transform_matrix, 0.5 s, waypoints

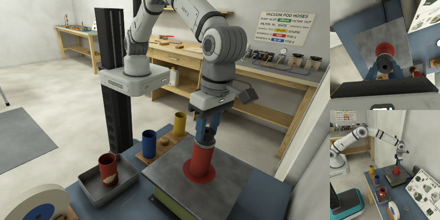R 656 -333 265, 1 0 -100, -30 -95 0, 39. Base. Camera 791 -710 549, -51 70 -50, 79 61 5
matrix: 0.955 -0.297 0.008 0.656 -0.297 -0.955 -0.003 -0.333 0.009 0.001 -1.000 0.265; gripper: 0.039
base: 0.000 0.000 0.000

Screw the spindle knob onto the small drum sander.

matrix: 1.000 -0.002 0.008 0.656 -0.002 -1.000 -0.002 -0.333 0.008 0.002 -1.000 0.265; gripper: 0.051
base: -0.001 0.000 0.000
